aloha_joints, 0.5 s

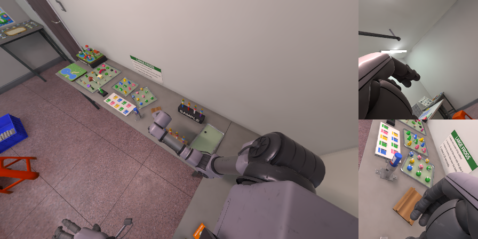R joints 11 -2 94 -20 -72 29, 535 -304 251, 0 0 -100, 88 -48 0, 24, tips 15 27 125, 22 66 126, 5 66 125, -11 40 66, -27 38 59. L joints -26 8 136 136 31 -134, 443 257 384, 75 26 -61, -59 -17 -79, 96, tips 15 12 123, 26 -105 124, 5 -106 125, -16 -106 122, -40 -102 103. Torso joints 666. Base. Camera 197 -56 983, 28 -42 -87, -83 -55 0
[-0.448, 0.145, 2.376, 2.372, 0.550, -2.337, 1.00, 0.015, 0.012, 0.123, 0.026, -0.105, 0.124, 0.005, -0.106, 0.125, -0.016, -0.106, 0.122, -0.040, -0.102, 0.103, 0.193, -0.043, 1.640, -0.349, -1.263, 0.504, 0.25, 0.015, 0.027, 0.125, 0.022, 0.066, 0.126, 0.005, 0.066, 0.125, -0.011, 0.040, 0.066, -0.027, 0.038, 0.059, 0.666, 0.000, 0.000, 0.000]

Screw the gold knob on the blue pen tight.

done
